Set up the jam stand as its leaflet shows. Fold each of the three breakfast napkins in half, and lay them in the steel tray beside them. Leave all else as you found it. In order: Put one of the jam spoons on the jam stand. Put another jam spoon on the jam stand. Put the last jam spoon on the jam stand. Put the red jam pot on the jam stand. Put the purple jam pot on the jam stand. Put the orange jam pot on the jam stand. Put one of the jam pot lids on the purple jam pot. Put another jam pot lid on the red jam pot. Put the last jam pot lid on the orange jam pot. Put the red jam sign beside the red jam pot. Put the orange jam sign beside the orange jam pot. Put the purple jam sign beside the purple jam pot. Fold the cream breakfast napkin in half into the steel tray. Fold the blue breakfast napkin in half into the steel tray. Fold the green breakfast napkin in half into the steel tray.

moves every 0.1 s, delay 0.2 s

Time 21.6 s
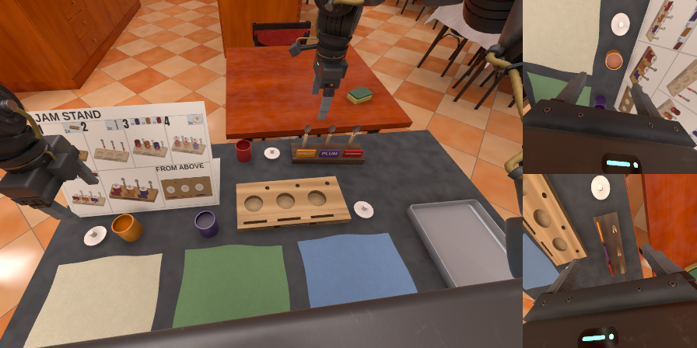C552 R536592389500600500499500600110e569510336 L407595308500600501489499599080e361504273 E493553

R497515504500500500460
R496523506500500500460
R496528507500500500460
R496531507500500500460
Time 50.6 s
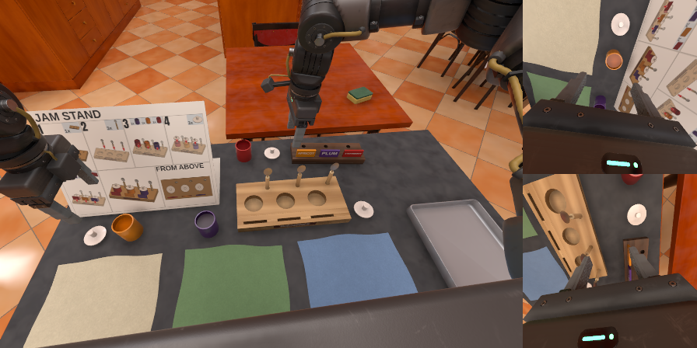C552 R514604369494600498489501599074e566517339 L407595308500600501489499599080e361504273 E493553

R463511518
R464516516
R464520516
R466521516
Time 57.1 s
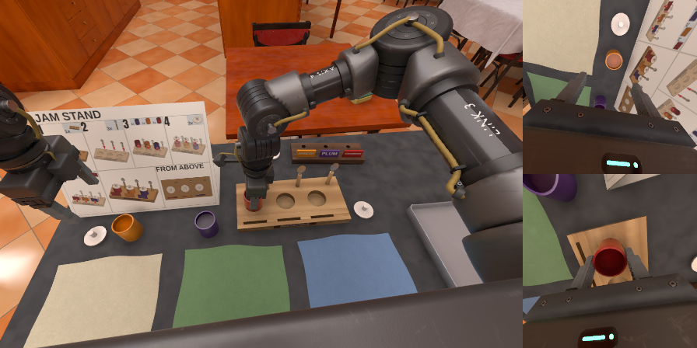C552 R491631333492600499488500599054e552538343 L407595308500600501489499599080e361504273 E493553

hold
hold
hold
R500502500499500500519
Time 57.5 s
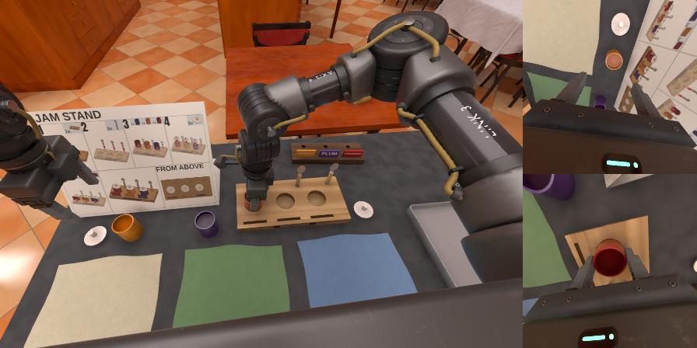C552 R491633333492600499488500599054e551539343 L407595308500600501489499599080e361504273 E493553

hold
hold
hold
hold
hold
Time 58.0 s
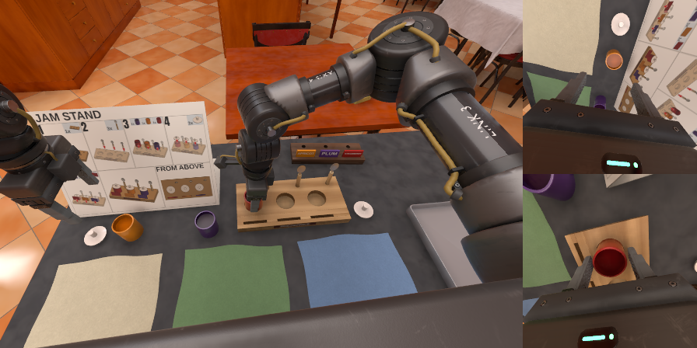C552 R491633333492600499488500599069e551539343 L407595308500600501489499599080e361504273 E493553

hold
hold
R500492500e500491499
R500484500e500486498
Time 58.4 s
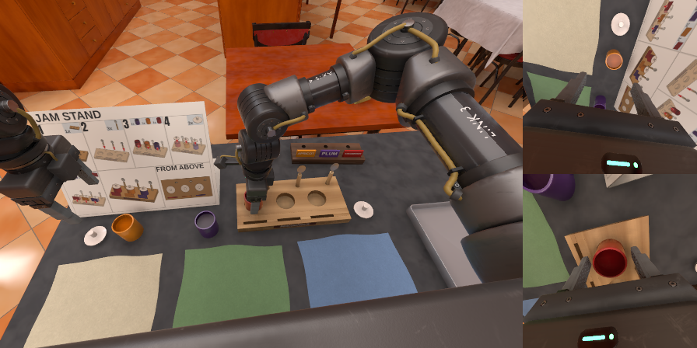C552 R491633333492600499488500599073e551540343 L407595308500600501489499599080e361504273 E493553

R499477499e501480497
R497473497e501481497
R488476493e491484496 L500499500
R478484488e478488495
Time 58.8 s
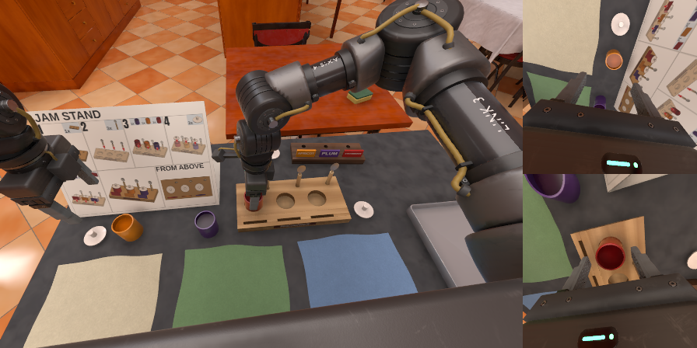C552 R490625333492600499488500599073e552534343 L407595308500600500489500599080e361504273 E493553

R469492483
R463498480500500499500
R461501478
R463501479
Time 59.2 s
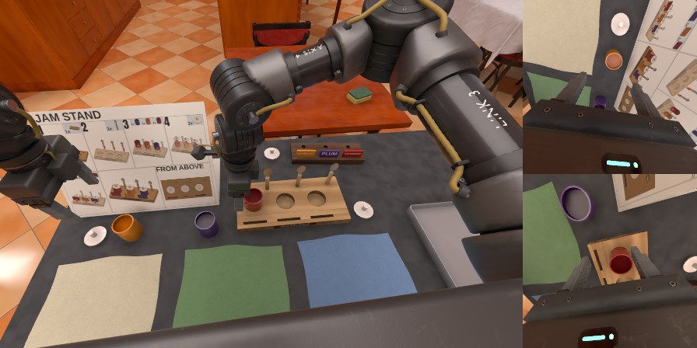C552 R480620327492600499488500599073e544529340 L407595308500600501489499599080e361504273 E493553

R465503480
R470507483501500500500
R480515488
R490523495500500500500e486514496
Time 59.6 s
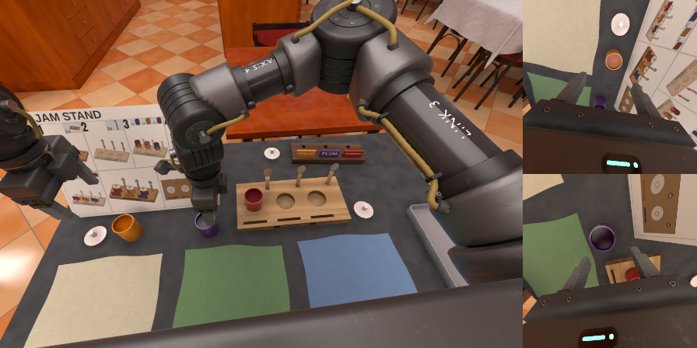C552 R464621318493600499488500599073e526531335 L407595308500600501489499599080e361504273 E493553

R497524499
R500522499
R500517500
R500513500
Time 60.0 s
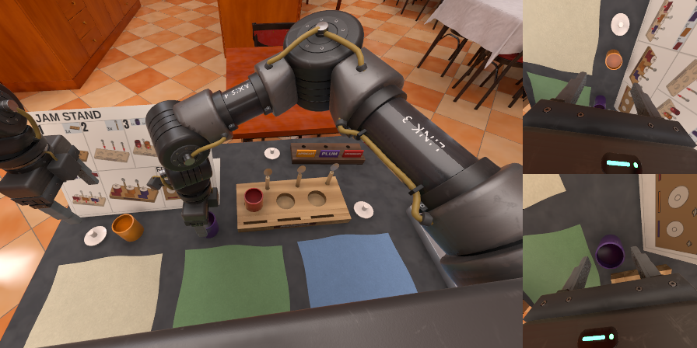C552 R460630315493600499488500599073e518536332 L407595308500600501489499599080e361504273 E493553

hold
R501502500
hold
hold
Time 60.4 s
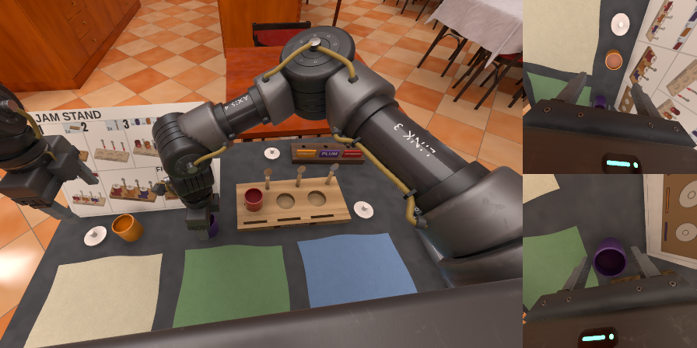C552 R460635315493600499488500599073e518541333 L407595308500600501489499599080e361504273 E493553

R500499500500500500495
hold
R500500500
hold
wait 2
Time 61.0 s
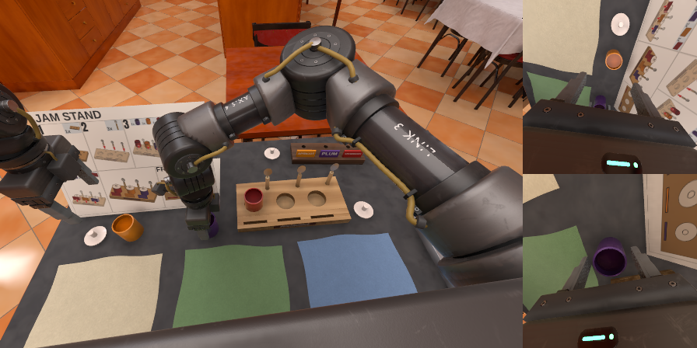C552 R460635315493600499488500599073e518541333 L407595308500600501489499599080e361504273 E493553

R501500500500500500495
hold
R500500500500500500495
hold
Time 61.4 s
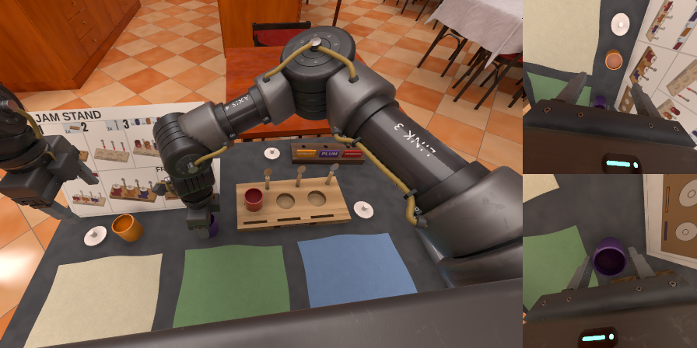C552 R460635315493600499488500599063e518541333 L407595308500600501489499599080e361504273 E493553

R500500500500500500495
hold
R500500500500500500495
hold
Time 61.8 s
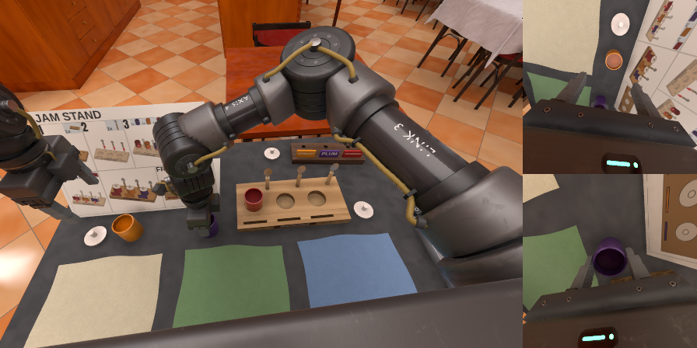C552 R460635315493600499488500599054e518541333 L407595308500600501489499599080e361504273 E493553

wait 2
R500492500
R500484500
R501476500
R502471499
R508471499
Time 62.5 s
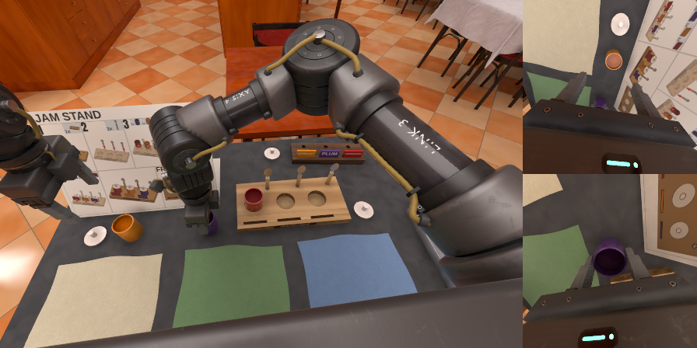C552 R460630315493600499488500599054e518539333 L407595308500600500489500599080e361504273 E493553

R515475499
R524482498e521483505
R531488497
R535491497
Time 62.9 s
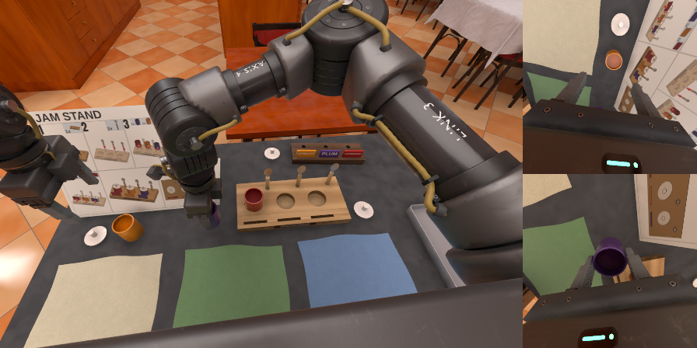C552 R465619315493600499488500599054e523531334 L407595308500600501489500599080e362504273 E493553

R537493497
R538495497
R538496498
R537497500
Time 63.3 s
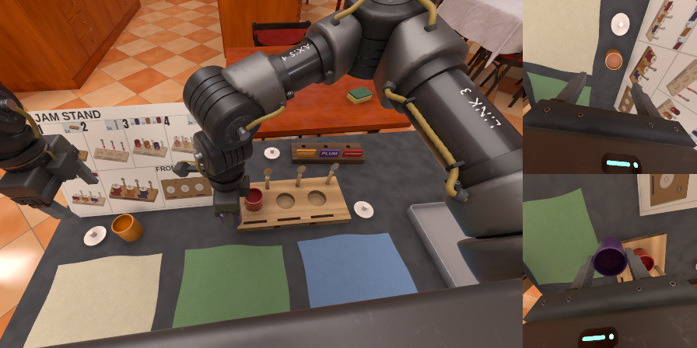C552 R480615314493600499489500599054e536526338 L407595308500600501489499599080e361504273 E493553

R536498503e534495504
R536500506e536496503
R537501509
R537503511
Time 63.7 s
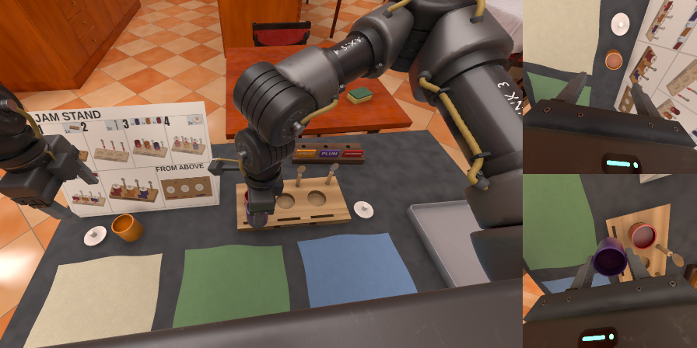C552 R496614315493600499488500599054e551525340 L407595308500600501489499599080e361504273 E493553

R535504512
R535504512
R536504512
R536504512
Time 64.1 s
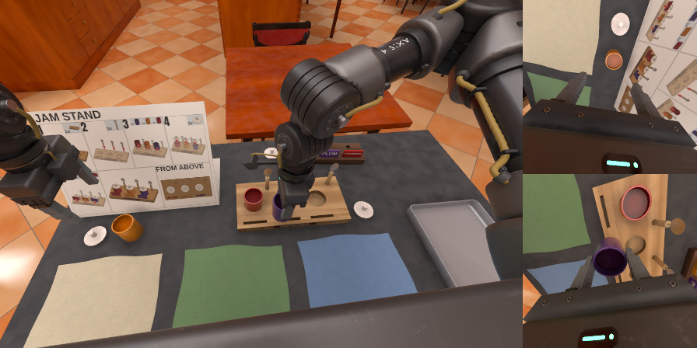C552 R512616320493600499488500599054e568526341 L407595308500600501489500599080e361504273 E493553

R535504513
R532505516e535503490
R528506520
R522507523
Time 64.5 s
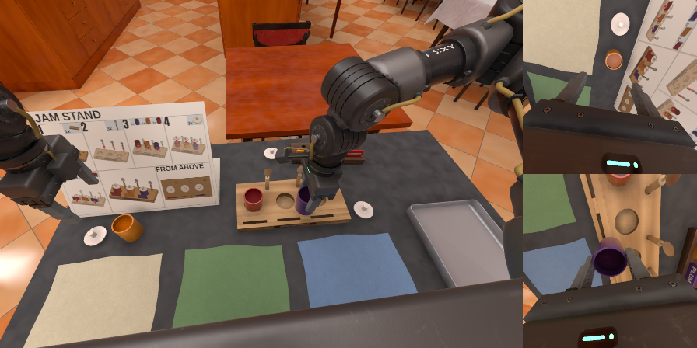C552 R528618326493600499488500599054e587529339 L407595308500600501489499599080e361504273 E493553

R518508524
R512510519
R507511512
R503511506
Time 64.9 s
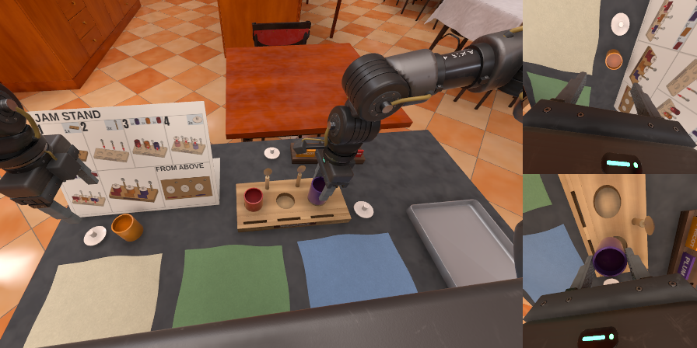C552 R537622336493600499488501599054e598532336 L407595308500600501489499599080e361504273 E493553

R500510502
R499506500
hold
hold
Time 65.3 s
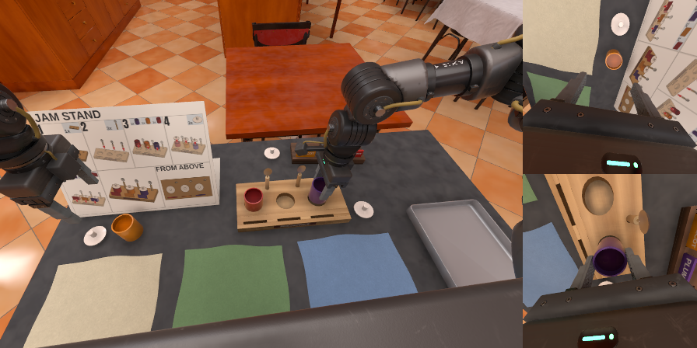C552 R538627339493600499488500599054e599537336 L407595308500600501489499599080e361504273 E493553

hold
R500502500
R500505500
R500506499
R501506499
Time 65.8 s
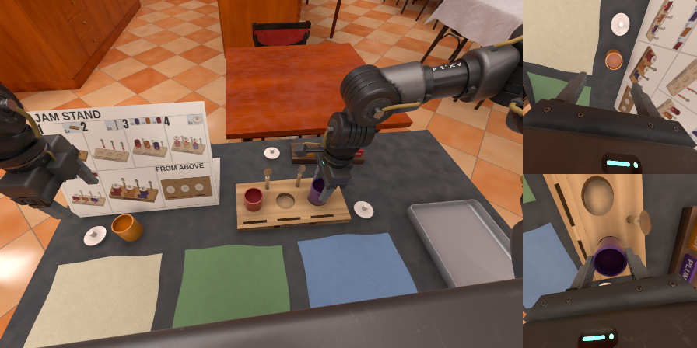C552 R538628339493600499488500599054e599537336 L407595308500600501489499599080e361504273 E493553

R501507500
R500507500
R500506499
R500505499
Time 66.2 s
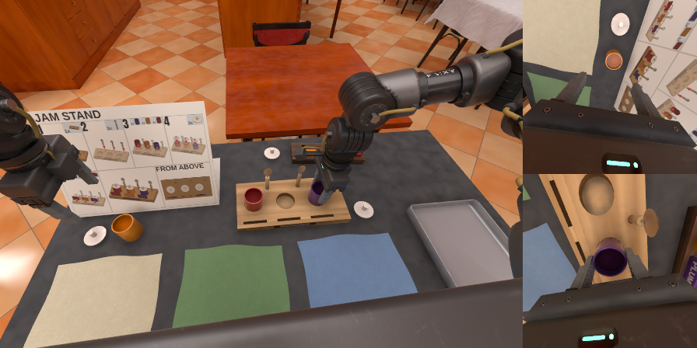C552 R538631339493600499488500599054e599540337 L407595308500600501489499599080e361504273 E493553

hold
R500501500
hold
hold
R500502500500500500516
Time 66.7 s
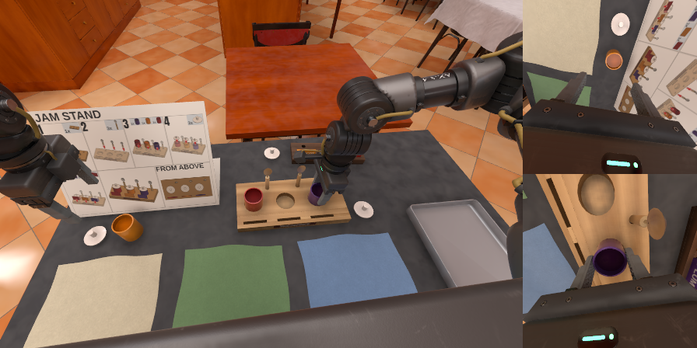C552 R538633339493600499488500599054e599541337 L407595308500600501489499599080e361504273 E493553

hold
hold
hold
hold
R500499500
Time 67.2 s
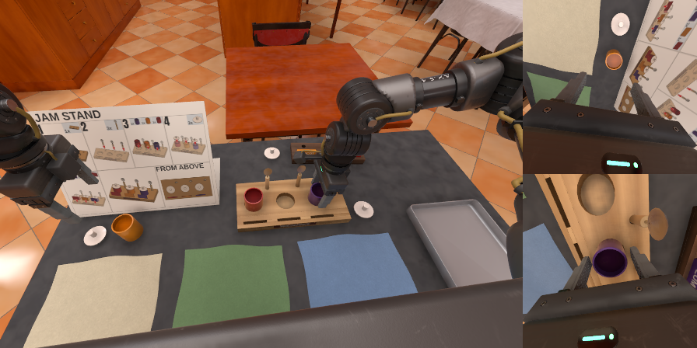C552 R538633339493600499488500599070e599541337 L407595308500600500489500599080e361504273 E493553

hold
hold
hold
R500493500 L500504500
R500485499 L500508501
